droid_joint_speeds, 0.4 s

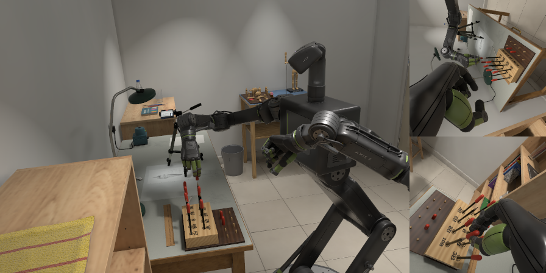R joints 65 47 -53 98 95 -78 -33, 478 -157 232, -1 0 -100, 22 98 0, 4, tips 14 36 124, 24 55 126, 6 54 125, -10 43 56, -22 42 51. L joints 39 85 -6 122 127 -70 -81, 373 262 401, 65 -18 -74, 28 96 2, 10, tips 18 -29 106, 18 -64 108, 7 -44 74, -10 -40 66, -21 -39 60. Torso joints 414. Base. Camera 788 1033 837, -27 -90 -34, -94 32 -8

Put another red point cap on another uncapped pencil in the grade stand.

[-0.05, 0.00, -0.01, -0.01, -0.02, 0.04, -0.03, 1.00, 0.000, 0.000, 0.000, 0.000, 0.000, 0.000, 0.000, 0.000, 0.000, 0.000, 0.000, 0.000, 0.000, 0.000, 0.000, 0.00, 0.00, 0.00, 0.00, 0.00, 0.00, 0.00, 0.90, 0.000, 0.000, 0.000, 0.000, 0.000, 0.000, 0.000, 0.000, 0.000, 0.000, 0.000, 0.000, 0.000, 0.000, 0.000, 0.000, 0.000, 0.000, 0.000]
